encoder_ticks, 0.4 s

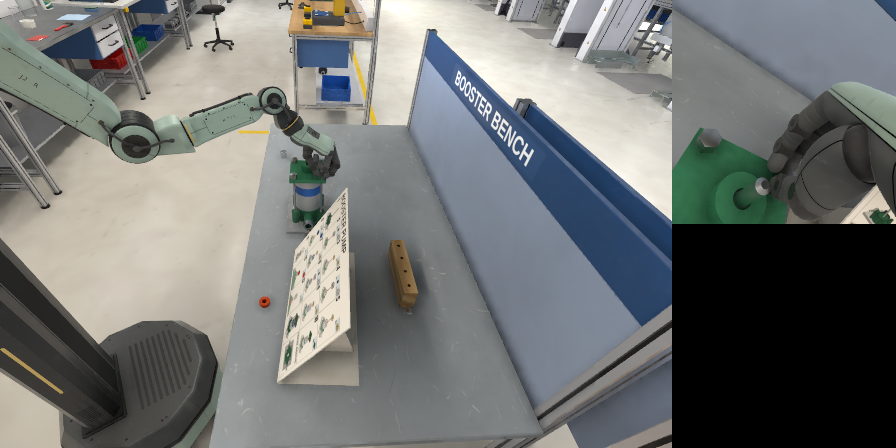R joints 4 31 71 -22 -69 36, 776 -112 214, 4 -3 -100, 79 -62 5, 6, tips 17 44 147, 29 63 146, 11 75 149, -13 50 69. Torso joints 841. Base. Camera 317 -859 808, 42 60 -68, 84 -54 4
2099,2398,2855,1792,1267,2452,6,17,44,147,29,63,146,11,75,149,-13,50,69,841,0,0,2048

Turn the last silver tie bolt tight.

2078,2428,2804,1714,1225,2604,0,25,81,128,28,56,143,7,53,138,-14,52,67,841,0,0,2048
